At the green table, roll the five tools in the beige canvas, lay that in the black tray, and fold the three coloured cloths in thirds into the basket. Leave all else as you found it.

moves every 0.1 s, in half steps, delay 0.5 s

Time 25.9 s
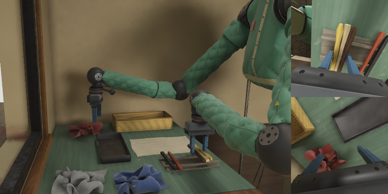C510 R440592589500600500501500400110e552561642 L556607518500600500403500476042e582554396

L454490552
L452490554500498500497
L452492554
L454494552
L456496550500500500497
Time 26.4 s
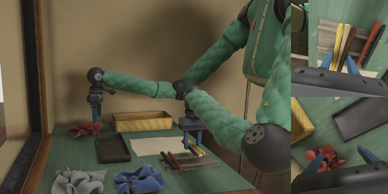C510 R440592589500600500501500400110e552561642 L548604526500600500403500476039e575557404

L458496548
L458498548500500502497
L458502546
L456504548502502502497
L456506548
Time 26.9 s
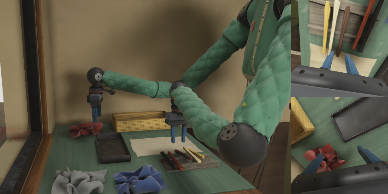C510 R440592589500600500501500400110e552561642 L535603539500600499403500475033e564560418

L458508546500500500497
L462510544
L468510537500500500497
L475512527
L481510521502500502497
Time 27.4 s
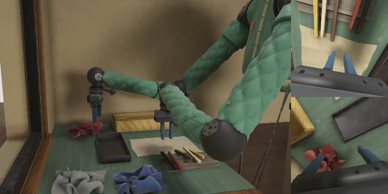C510 R440592589500600500501500400110e552561642 L523604552500600500403500476027e556561431

L489512513
L494514506500500500497
L496516504
L496516504500500502497
L498520502e496500504
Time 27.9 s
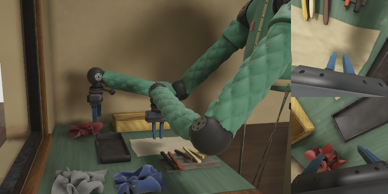C510 R440592589500600500501500400110e552561642 L515608561500600500403500476018e552562441

L500520500500500500497
L500512498
L502502498500500500497
hold
hold
